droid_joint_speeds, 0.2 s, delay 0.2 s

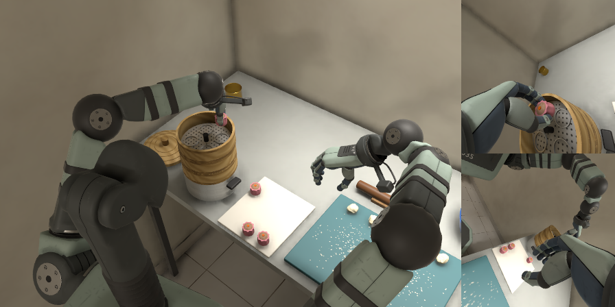R joints 143 23 7 79 -56 -64 -51, 494 -159 262, -2 14 -99, -9 99 14, 34, tips 13 16 104, 18 62 106, 3 63 105, -11 63 102. L joints 139 9 44 76 67 -18 -3, 608 175 249, 0 0 -100, -88 -48 0, 22, tips 12 -22 104, 20 -57 105, 5 -57 105, -8 -35 49. Torso joints 629. Base. Camera -144 -306 1022, 60 37 -72, 46 -89 -7

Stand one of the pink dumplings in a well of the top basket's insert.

[0.00, 0.00, 0.00, 0.00, 0.00, 0.00, 0.00, 0.57, 0.000, 0.000, 0.000, 0.000, 0.000, 0.000, 0.000, 0.000, 0.000, 0.000, 0.000, 0.000, 0.00, 0.01, 0.00, 0.01, -0.01, 0.01, 0.00, 0.91, 0.000, 0.000, 0.000, 0.000, 0.000, 0.000, 0.000, 0.000, 0.000, 0.000, 0.000, 0.000, 0.000, 0.000, 0.000, 0.00]
